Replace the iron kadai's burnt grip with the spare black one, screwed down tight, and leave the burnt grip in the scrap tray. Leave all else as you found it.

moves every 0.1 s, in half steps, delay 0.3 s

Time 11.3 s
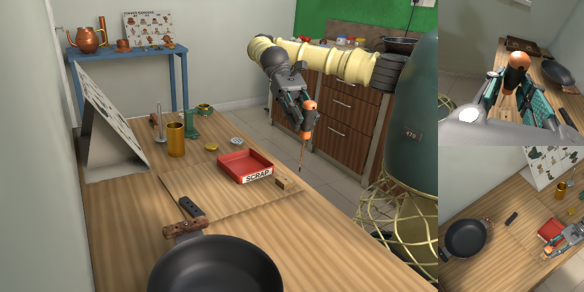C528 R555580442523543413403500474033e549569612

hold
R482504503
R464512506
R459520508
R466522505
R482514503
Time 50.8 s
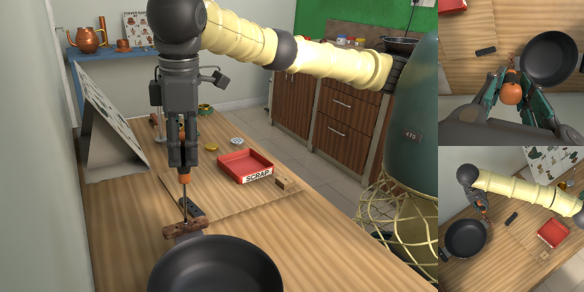C528 R484570380500600500509500400031e540546481

hold
hold
R500498500
R499494496502502499500
R502494499500516500500
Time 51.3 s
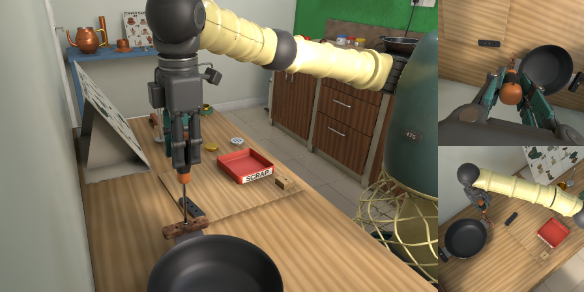C528 R484570380500600500540500408031e540547481

R504496499501534502500
R502498499501560502500
R501498498500582500500
R503498495501592502500e501506502
R504498501499594502500
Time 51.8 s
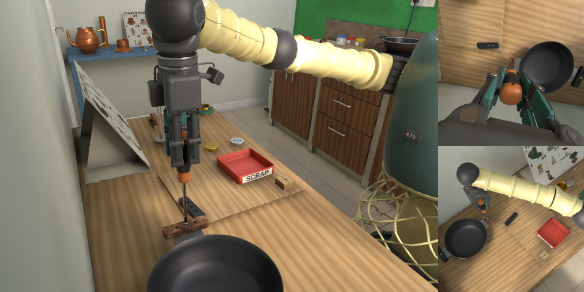C528 R484570380500600500528500404031e540546481

R504500499499594502500
R499502498500594500500
R499500496500594500500
R501498496501596502500
R501498498501596502500
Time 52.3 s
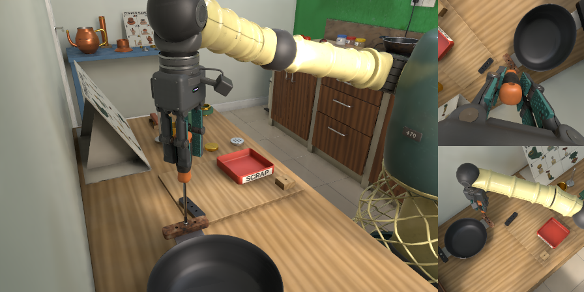C528 R484570380500600500448500415031e540546481

R502498499499594502500
R500500500499594502500
R496498501498594501500
R497498497500594500500
R501498498501594502500
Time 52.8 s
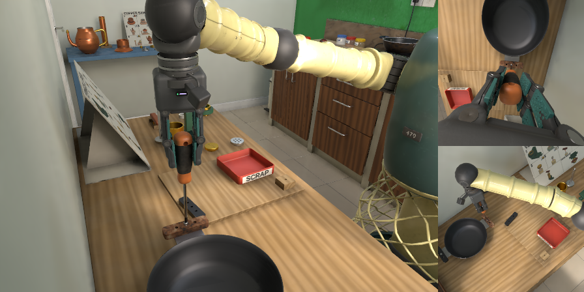C528 R484570379500600500401500486031e541546480

R500498500501594502500e501506498
R497498503498594501500
R496502499500596500500
R498500501501596502500
R502498499501594504500
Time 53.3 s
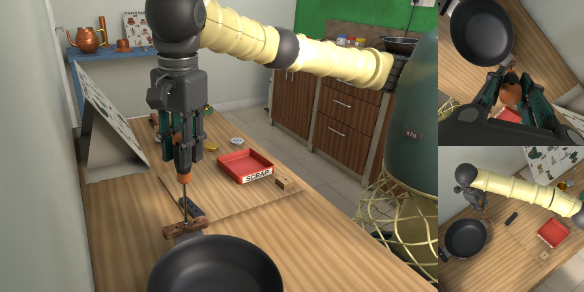C528 R484569379500600500426500567031e541545479

R501498502499594502500
R497498503498594501500
R496498501500594500500
R502500501501594502500
R502500501501594502500
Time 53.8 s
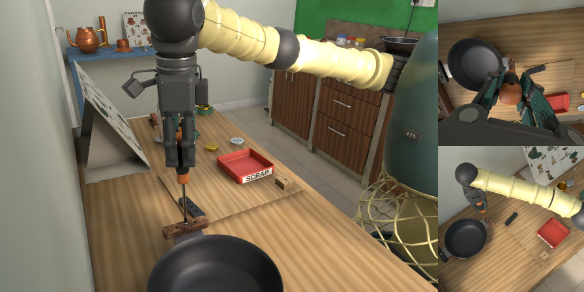C528 R483570379500600500506500600031e541545479

R501498502501594502500
R498500501500592500500
R500500500500572500500
R501500502500548500500
R501504502
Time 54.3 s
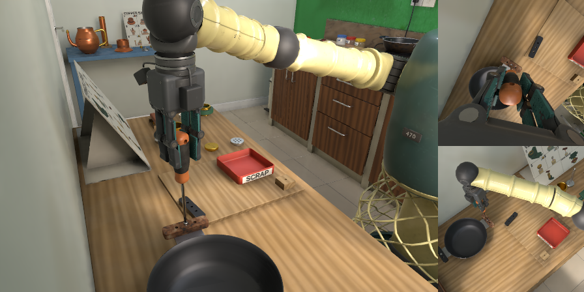C528 R483570379500600500580500559031e541545479

R500508500500498500500
R499506498500480500500
R501504498500464500500
R501504498500438500500
R499504498499416498500
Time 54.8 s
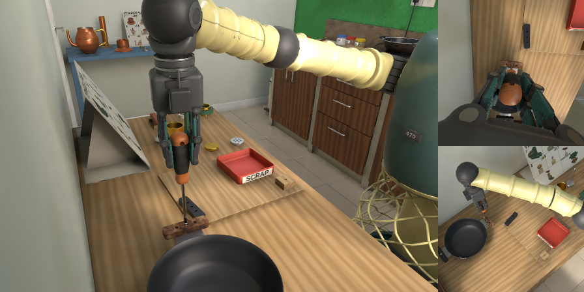C528 R483570380500600500596500527031e541545480

R499504498499406498500e498512501
R499504498499404498500
R501504498499404498500
R501504498499406498500
R501504498499404498500
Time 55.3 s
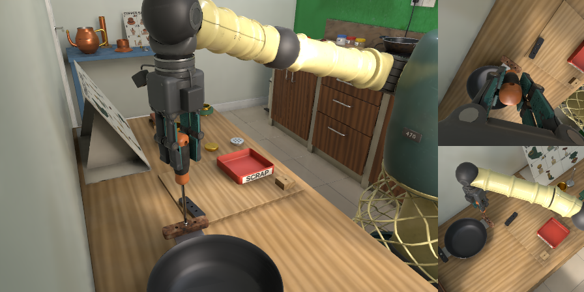C528 R483570379500600500571500570031e541545479

R501504498499404498500
R501504498499404498500
R501504498499404498500
R504504499499404498500
R504504499499404498500
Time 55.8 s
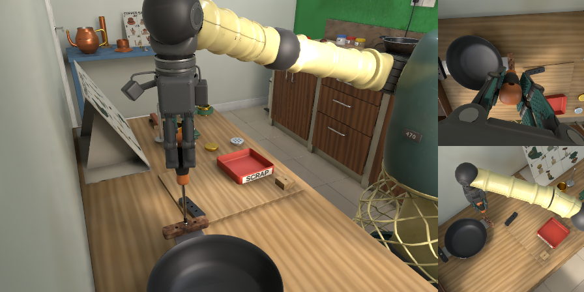C528 R483570379500600500483500599031e541546479

R504504499499404498500
R500504500499404496500
R500504500499404496500
R502504501499404498500
R502504499499404498500e496514507
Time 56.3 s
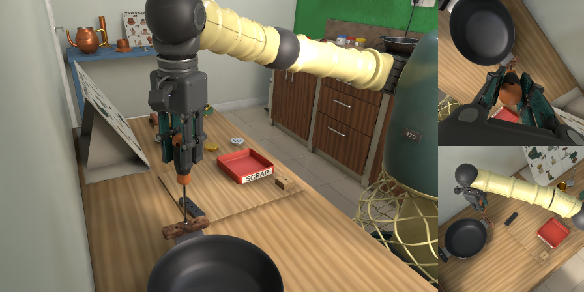C528 R484570379500600501418499557031e541545479

R502504501499404498500
R502504501499406498500
R502504501499406498500
R502504499501404498500
R500504500501404498500
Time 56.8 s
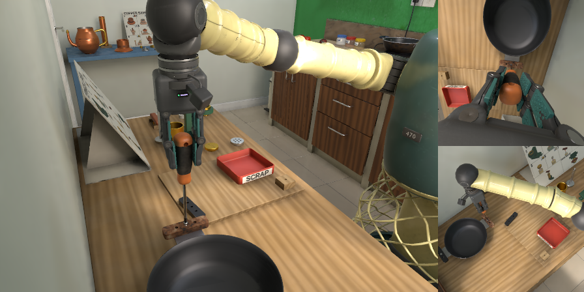C528 R484570379500600500406500465031e540547480

R500504500501404498500
R497504503499404496500
R499504502499404498500
R498504499501408498500
R499504498502426499500
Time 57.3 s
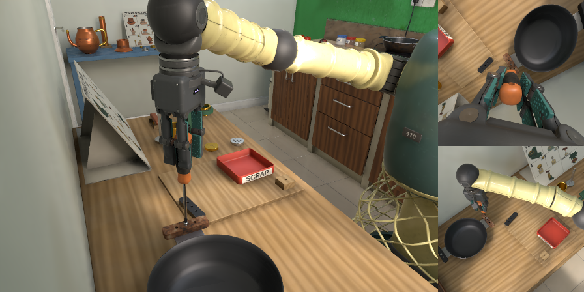C528 R484570380500600500466500406031e540546481

R502504499500450500500
R502504499500474500500
hold
hold
R500504500500498500500
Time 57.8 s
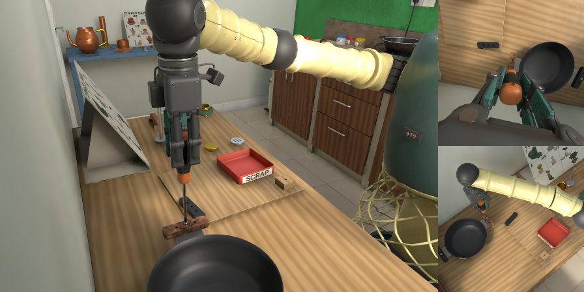C528 R484570380500600500536500407031e540546481

hold
R500504500
hold
R501498498
R500492500500502500500
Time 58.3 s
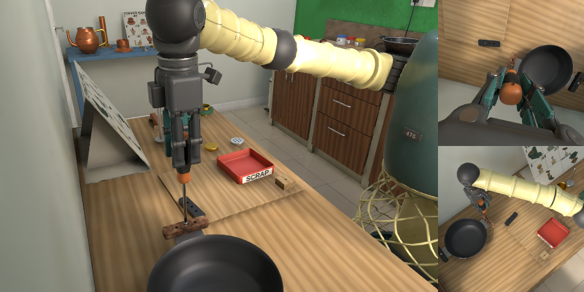C528 R484570380500600500540500408031e540546481

R502490499500516500500
R502494499500534500500
R503498497501558502500
R501500498501578502500e501506498
R504498499499586502500
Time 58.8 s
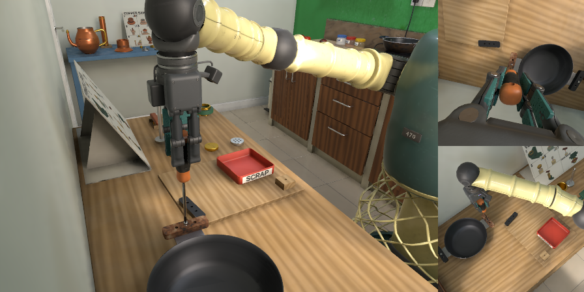C528 R484569380500600500538500407031e540546481

R502498499498588501500
R499498498500588500500
R501500498500588500500
R503500495501588502500
R499498498501588502500
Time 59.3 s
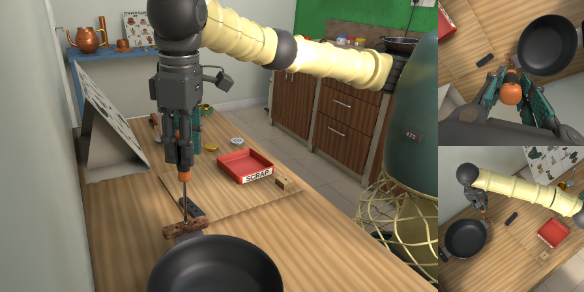C528 R484569380500600500476500403031e540546481

R502498499499588502500
R502498499499588502500
R496498499500588500500
R498498499500588500500
R501500496501588502500
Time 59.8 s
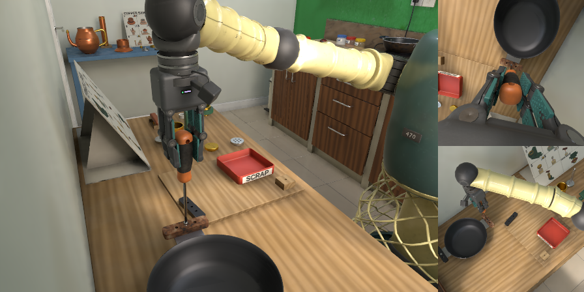C528 R484569379500600500409500459031e541545480

R498500499501588502500
R501500502499588502500e498504499
R501500502499588502500
R500498500501588502500
R498496501500586500500
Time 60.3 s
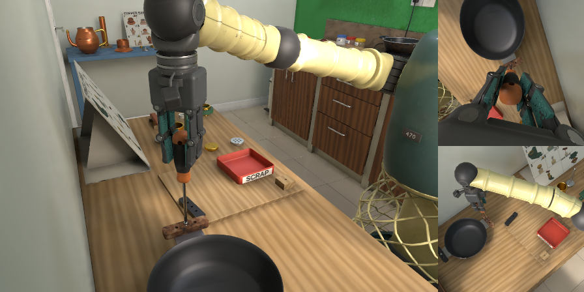C528 R484569379500600500408500539031e542545478

R498502499500568500500
R500504500501546502500
R502506499501524502500
R500508500500508500500
hold
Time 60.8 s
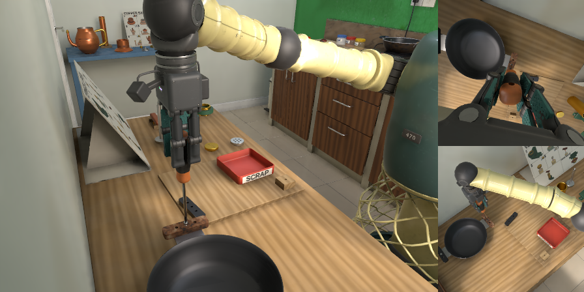C528 R483569379500600500461500592031e542545478

hold
hold
R501504498500484500500
R501504498500466500500
R503504497500446500500
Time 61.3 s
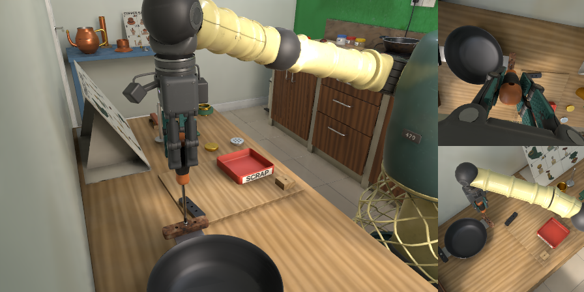C528 R483570379500600500471500596031e542545478

R502504501498432499500
R502504499499428498500
R502504499499428498500
R502504499499426498500
R502504499499426498500
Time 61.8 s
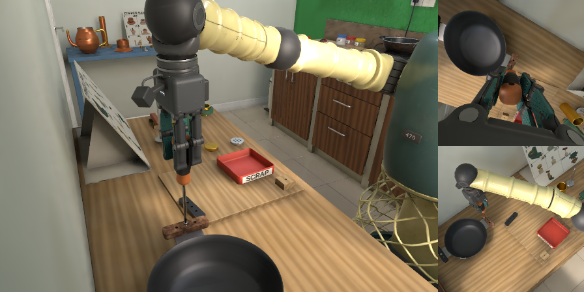C528 R484570379499600500440499580031e542545479

R502504499499426498500e494508500
R502504499499426498500
R502504501499426498500
R499504502499426496500
R499504502499426496500
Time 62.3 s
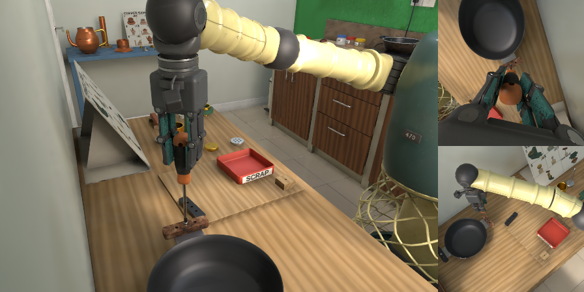C528 R484570379499600500403499525031e541546479

R501504498501426498500
R503504497502426499500
R502504501500426500500
R501504502499426498500
R497504503499426496500
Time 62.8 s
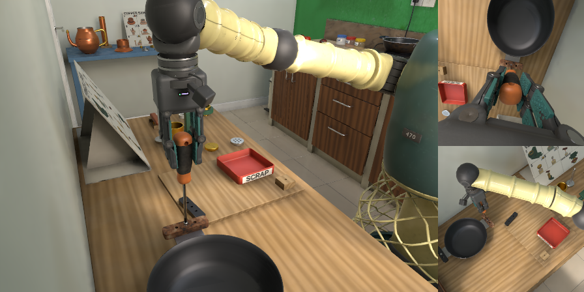C528 R484570379500600500409500459031e541546480

R500504500501426498500
R502504499502426499500
R501504502500426500500
R499504502499426498500
R498504501501426498500e499512498
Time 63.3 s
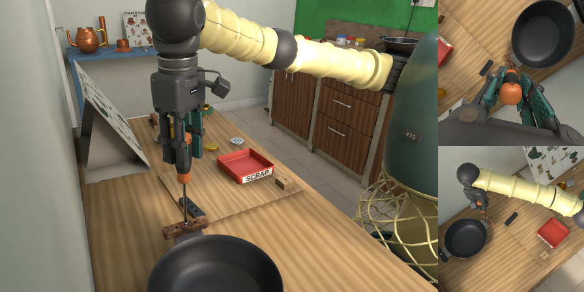C528 R484570380500600500454500411031e540546481

R499504498502428499500
R499504498502440499500
R500504500500454500500
R500504500500474500500
hold
